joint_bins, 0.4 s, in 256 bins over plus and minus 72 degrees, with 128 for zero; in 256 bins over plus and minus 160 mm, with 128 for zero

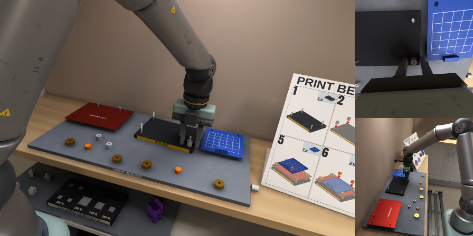R joints 55 23 24 108 -12 51 -25, 423 -279 890, -1 0 -100, -1 -100 0, 34. Torso joints 424. Camera -142 -354 1261, 87 18 -46, 25 -96 9

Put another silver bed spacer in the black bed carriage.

129 124 129 126 130 133 126 79 128
